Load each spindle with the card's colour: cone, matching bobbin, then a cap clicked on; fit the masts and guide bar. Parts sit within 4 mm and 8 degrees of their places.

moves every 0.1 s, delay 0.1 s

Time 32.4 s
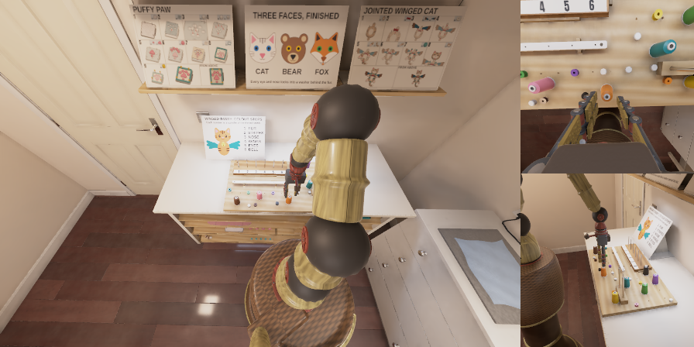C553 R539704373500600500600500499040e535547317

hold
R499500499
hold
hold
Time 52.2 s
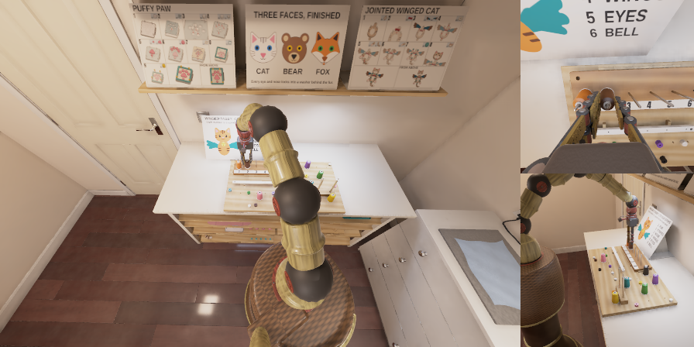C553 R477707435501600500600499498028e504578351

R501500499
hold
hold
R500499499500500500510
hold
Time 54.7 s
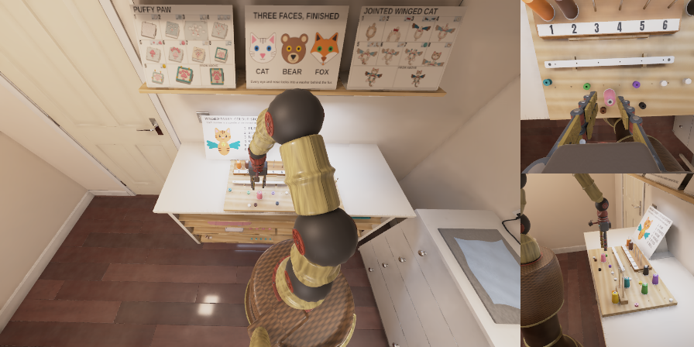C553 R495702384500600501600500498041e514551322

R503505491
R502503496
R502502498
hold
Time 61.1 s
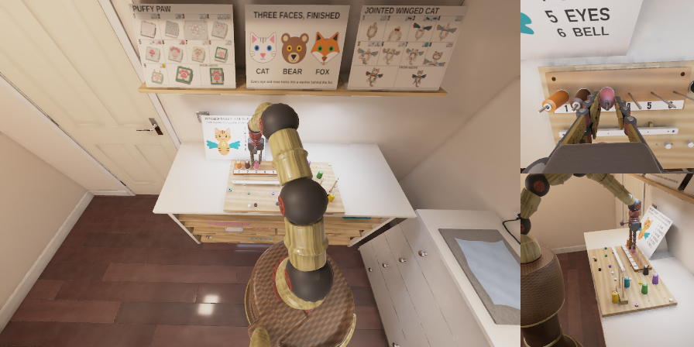C553 R492708434500600500600500498028e512576352

hold
R500498498
hold
hold
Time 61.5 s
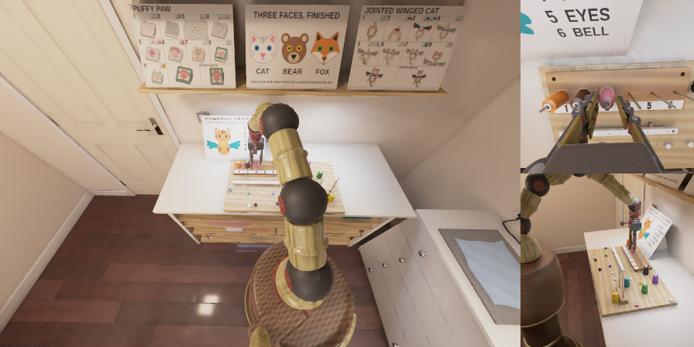C553 R492708434500600500600500498038e512576352

R500493499
R500485499
R501472499
R502459497
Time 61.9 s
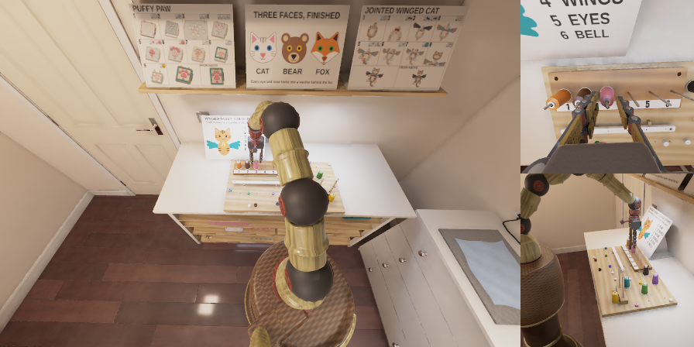C553 R492702434500600500600500498038e512573349

R513461493500500500503
R533480484
R548498479
R552504478
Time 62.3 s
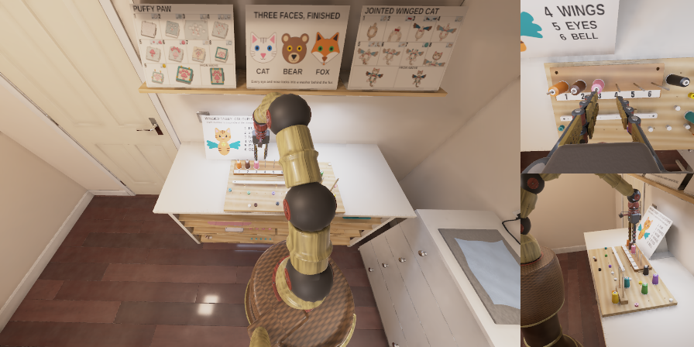C553 R505693429500600500600500498038e519564343

R552504478
R551504477
R550503476
R550503477
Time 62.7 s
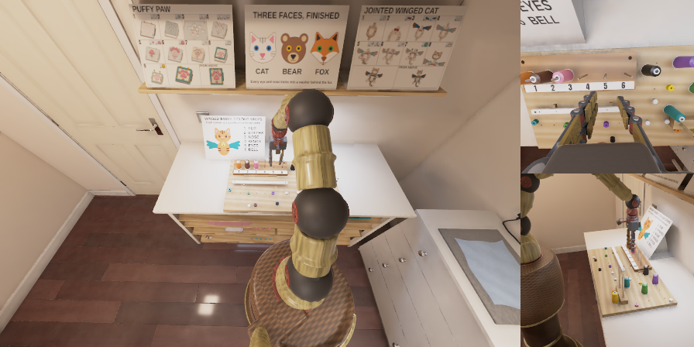C553 R524695421499600500600501498041e527560339

R551504477
R551504477
R551504477
R550504477
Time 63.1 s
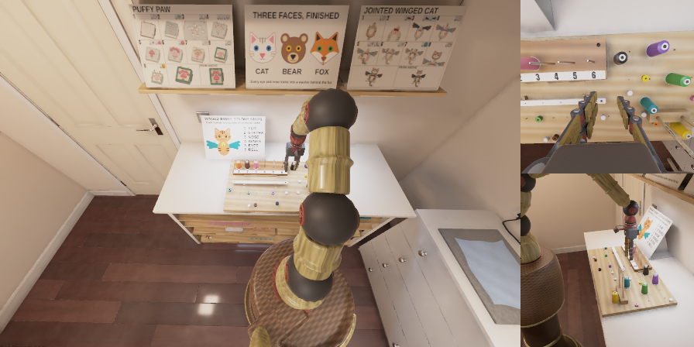C553 R546697411499600500600501498041e537558335

R548504477
R546504479
R539506482500501499500
R529506487
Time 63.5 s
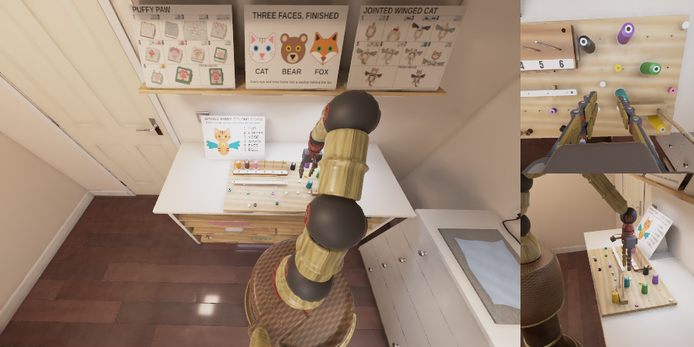C553 R568701402499600500600501498041e549557331

R518506491
R510505494
R505504496
R502502497
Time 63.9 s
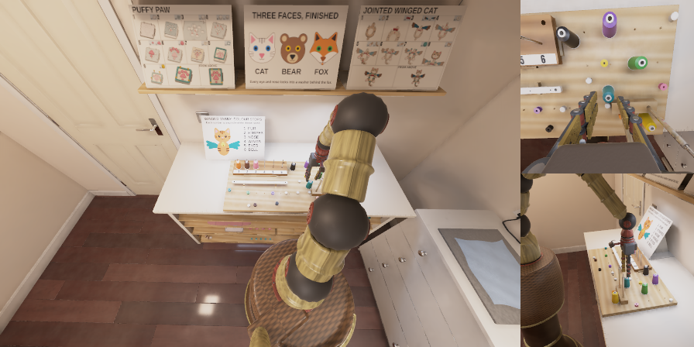C553 R573703399500600500600500498041e551558331

hold
R500499499
hold
hold
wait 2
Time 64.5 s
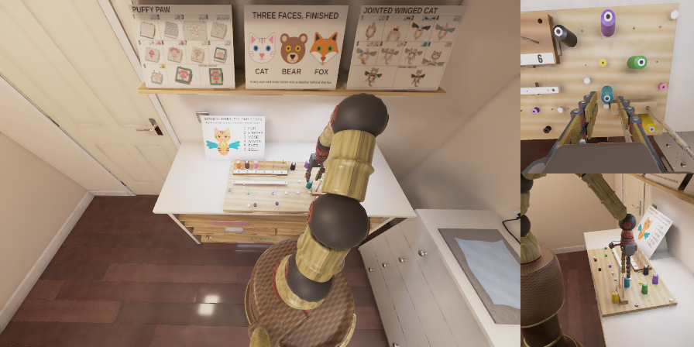C553 R574704399500600500600500497041e552558331

hold
R499498498
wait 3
R499505498
R499511498
R500515498
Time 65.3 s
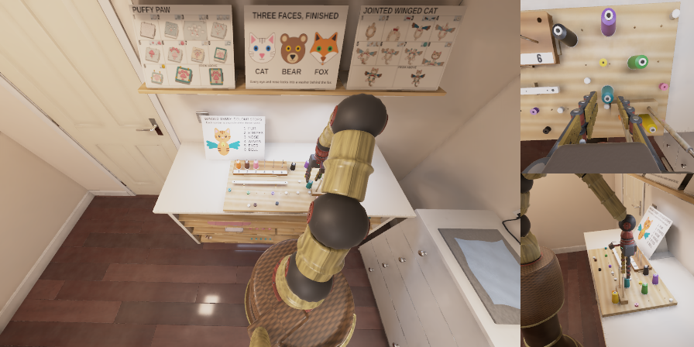C553 R574706399500600500600500497041e552559332

R500515498
R500513497
R499508498
hold
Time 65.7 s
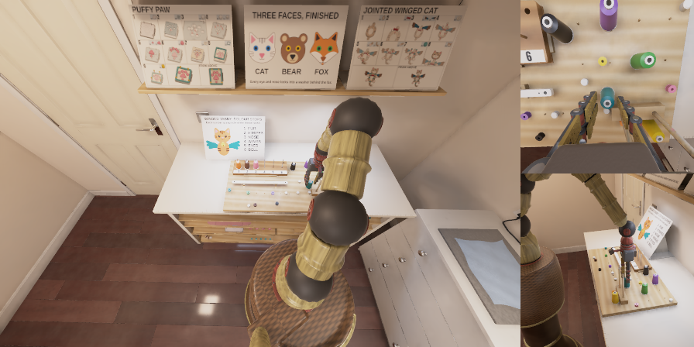C553 R574713398500600500600500497041e553563335

hold
R500498499500500500460
hold
hold
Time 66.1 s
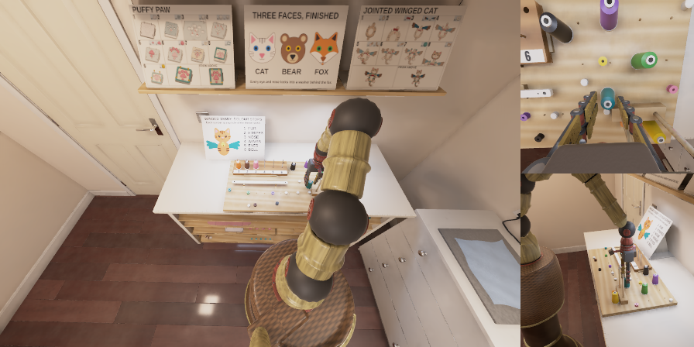C553 R574713399500600500600500497041e553563335

hold
hold
hold
hold
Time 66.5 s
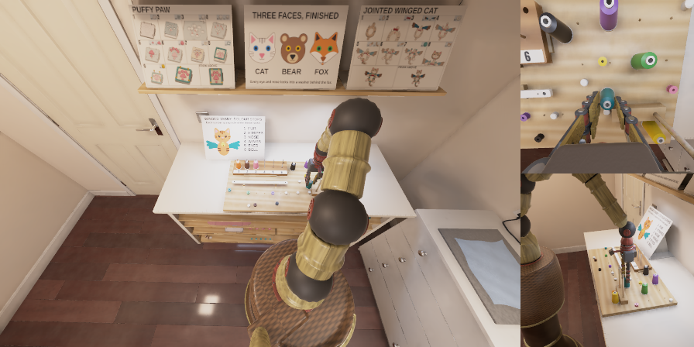C553 R574713399500600500600500497029e553563335

Re501498505
hold
hold
R499497499
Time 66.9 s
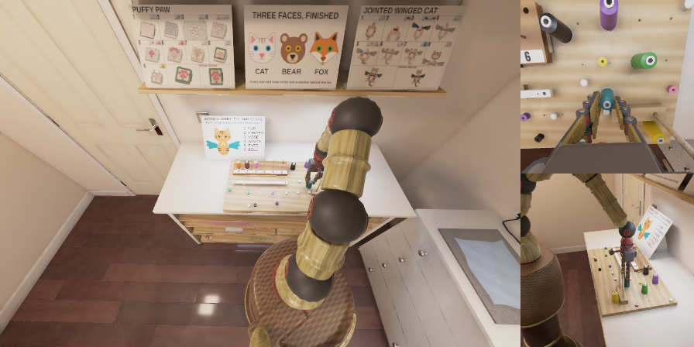C553 R574713399500600500600500497028e553563336

R495492500
R490485503
R479479509
R468476515
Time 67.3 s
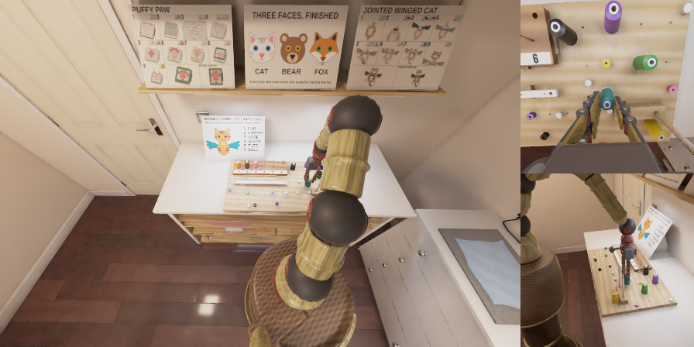C553 R570710400500600500600500497028e551561335

R461476519
R458477520
R458477521
R458477521
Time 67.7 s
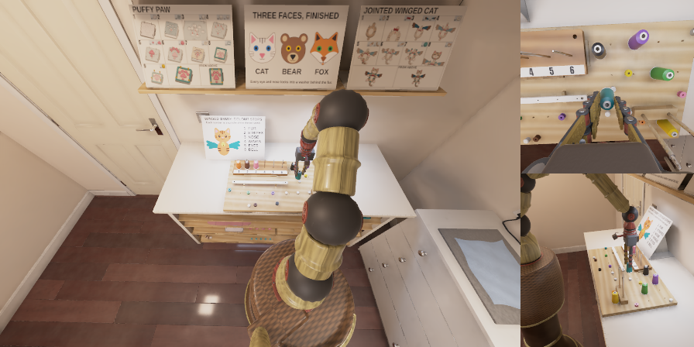C553 R554700409501600500600499497028e543558335

R457478521
R456477521
R456477521
R457477521
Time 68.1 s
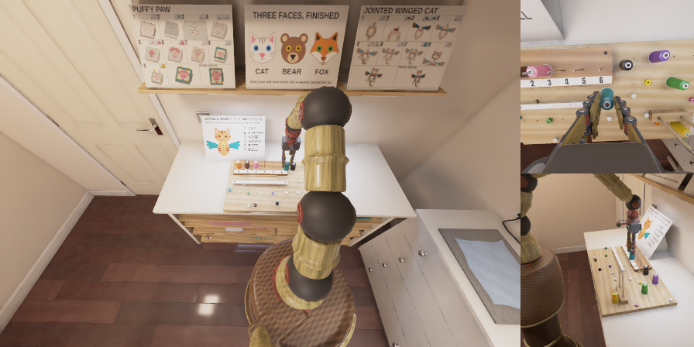C553 R535691419500600499600500497028e534557336

R457477521
R457478521
R459483519
R463489517
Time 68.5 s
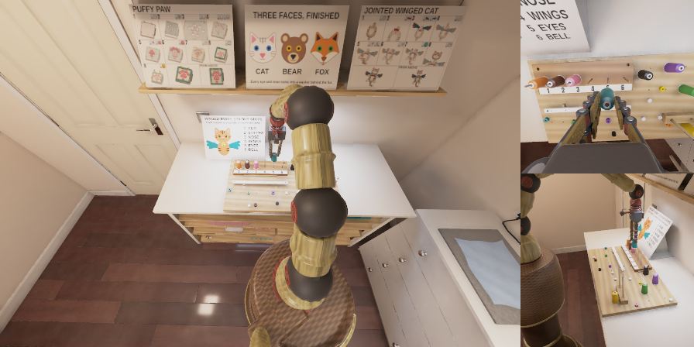C553 R515681430500600499600500497028e524559339

R473499512501500500500
R482506508
R491508503
R496505500
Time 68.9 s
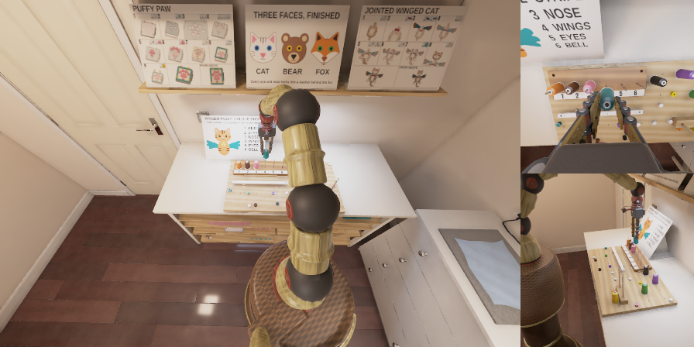C553 R507683434501600500600499497028e520562342

R499503499
R500502498
hold
hold
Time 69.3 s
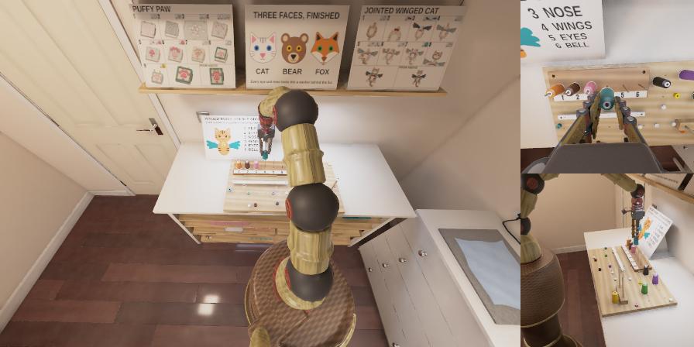C553 R506685434500600500600500497028e519563343

hold
R500503499
R500509499
R500515499
R500518499
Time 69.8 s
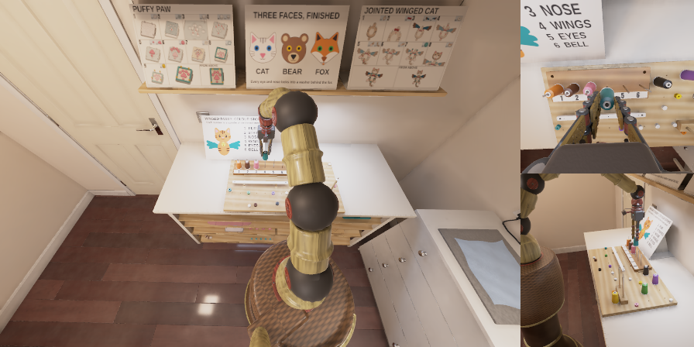C553 R506688434500600500600500497028e519565345

R500526498
R500532498
R500531498
R500525499
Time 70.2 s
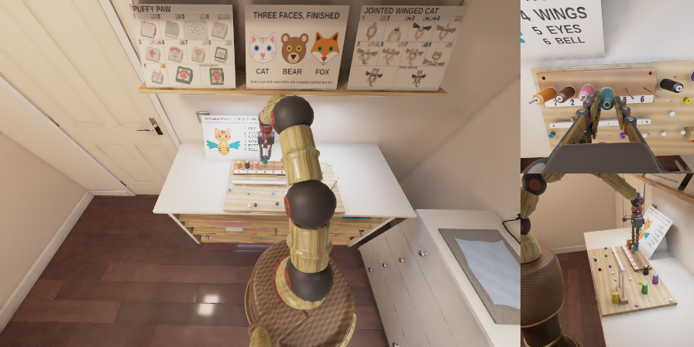C553 R506699434500600500600500497028e519570349

R500516498
R500510498
R499504498
hold
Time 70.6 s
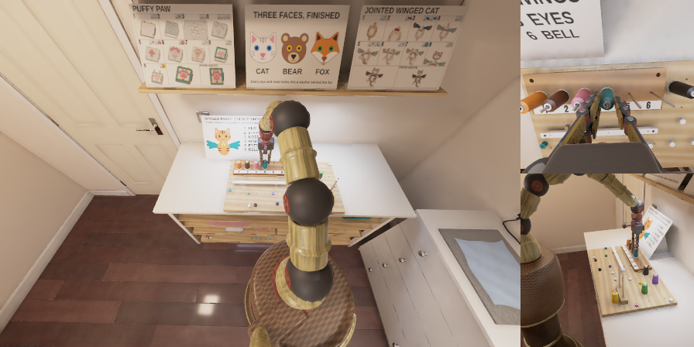C553 R506708434500600500600500497028e518574351

hold
R500498499
R500498499500500500510
hold
hold
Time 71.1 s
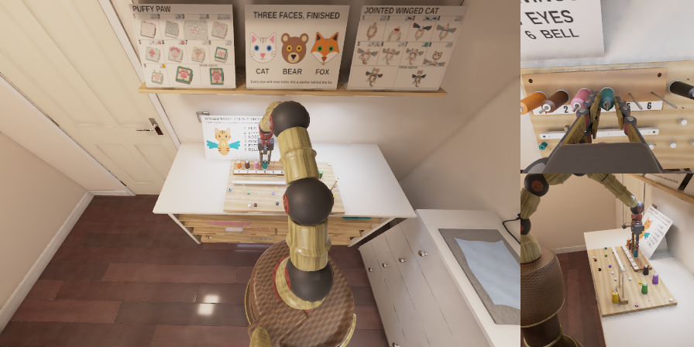C553 R506708434500600500600500497028e518574352

hold
hold
hold
R500497498
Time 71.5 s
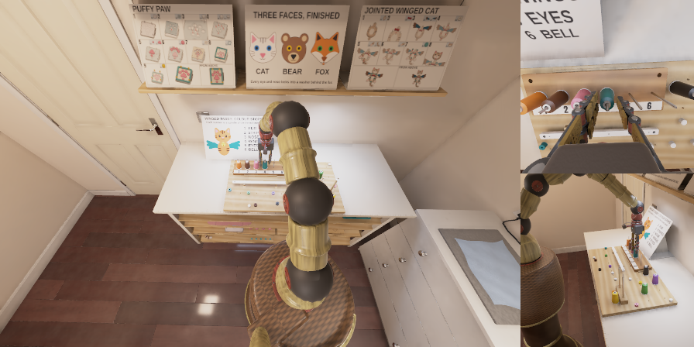C553 R506708434500600500600500497038e518574352

R500489498
R500479499
R504467499
R511461498500500500503
